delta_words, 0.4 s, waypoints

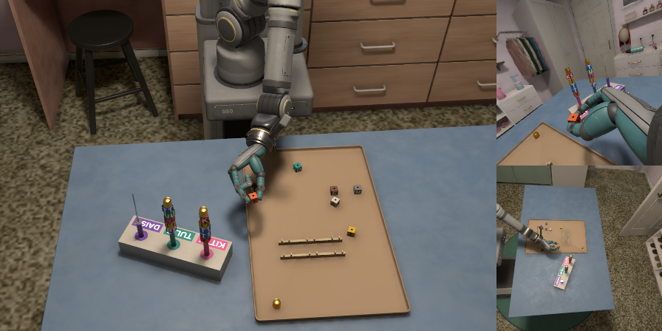R 11 897 791, 27 45 -85, -95 0 -31, 4, tips 13 27 104, 13 51 105, 6 37 55. Base. Camera 1852, 0 71 70, 100 0 0

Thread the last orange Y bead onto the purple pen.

R left 110 up 46 near 17 cw 17 close 4t501506498i501494498m500500500 B500500500
